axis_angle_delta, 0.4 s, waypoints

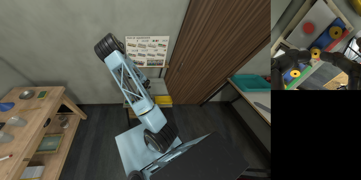R 480 -170 49, -11 -2 -99, -96 -26 11, 15, tips 0 -21 158, 30 95 176, 0 18 161, -30 94 176. Camera 8 170 937, 57 -27 -78, -43 -90 0

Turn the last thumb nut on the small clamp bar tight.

position: 0.0 0.0 0.0; rotation: -0.20 0.36 0.91 0.4; gripper: 1.4; thumb: 0.0 0.1 -0.1; index: 0.0 0.0 0.0; middle: 0.0 0.0 0.1; ring: 0.0 0.0 0.0
